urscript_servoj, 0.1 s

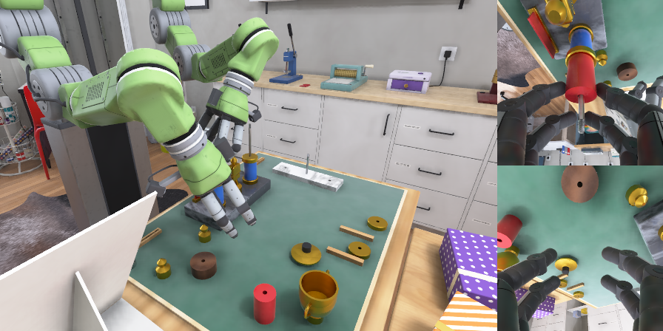R joints 6 -7 45 67 59 -113 -111, 560 -155 120, 25 35 -90, -82 58 0, 49, tips 18 -33 147, 18 32 147, -18 32 146, -18 -32 147. L joints -21 -9 54 64 80 -131 -120, 434 -76 167, -15 -50 -85, 95 -30 1, 30, tips 18 23 147, 18 -23 147, -18 -11 143, -18 11 144. Torso joints 828. Base. Camera 820 -488 424, -51 74 -45, 83 56 -1
servoj([0.1044, -0.1138, 0.7929, 1.1625, 1.0248, -1.9672, -1.9292]) # right
rq_move(156) # right
set_thumb([0.018, -0.033, 0.147]) # right
set_index([0.018, 0.032, 0.147]) # right
set_middle([-0.018, 0.032, 0.146]) # right
set_ring([-0.018, -0.032, 0.147]) # right
servoj([-0.3625, -0.1618, 0.9446, 1.1199, 1.3993, -2.2921, -2.0900]) # left
rq_move(195) # left
set_thumb([0.018, 0.023, 0.147]) # left
set_index([0.018, -0.023, 0.147]) # left
set_middle([-0.018, -0.011, 0.143]) # left
set_ring([-0.018, 0.011, 0.144]) # left
set_torso([0.828])
set_base([0.000, 0.000, 0.0000])

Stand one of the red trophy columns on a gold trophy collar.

servoj([0.1094, -0.0617, 0.7605, 1.1240, 0.9318, -1.8874, -1.8476]) # right
rq_move(170) # right
set_thumb([0.018, -0.029, 0.146]) # right
set_index([0.018, 0.026, 0.146]) # right
set_middle([-0.018, 0.027, 0.145]) # right
set_ring([-0.018, -0.027, 0.146]) # right
servoj([-0.3625, -0.1597, 0.9427, 1.1179, 1.3985, -2.2908, -2.0909]) # left
rq_move(191) # left
set_thumb([0.018, 0.025, 0.147]) # left
set_middle([-0.018, -0.013, 0.143]) # left
set_ring([-0.018, 0.013, 0.144]) # left
set_base([0.000, 0.000, 0.0002])
